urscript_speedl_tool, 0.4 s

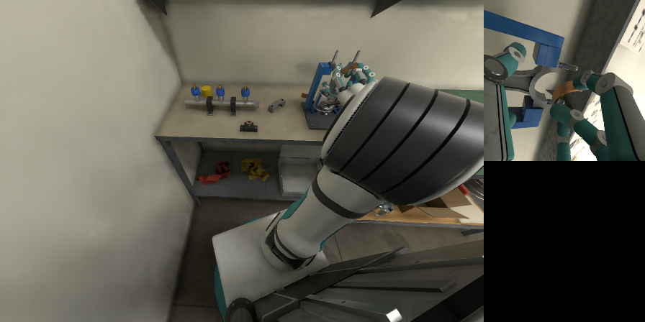R 372 258 594, 0 -36 93, 58 -76 -29, 68, tips 0 -81 147, 32 -12 148, -6 -7 130, -22 28 149, -75 -24 147. Base. Camera 472, 0 80 61, 100 0 0

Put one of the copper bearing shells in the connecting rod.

speedl(in_tool([-0.006, 0.005, 0.004, -0.01, -0.02, -0.03]), a=5)
rq_move(168)
set_thumb([0.000, 0.000, 0.000])
set_index([0.000, 0.000, 0.000])
set_middle([-0.002, -0.003, -0.004])
set_ring([0.000, 0.000, 0.000])
set_little([0.000, 0.000, 0.000])
set_base([0.000, 0.000, 0.000])
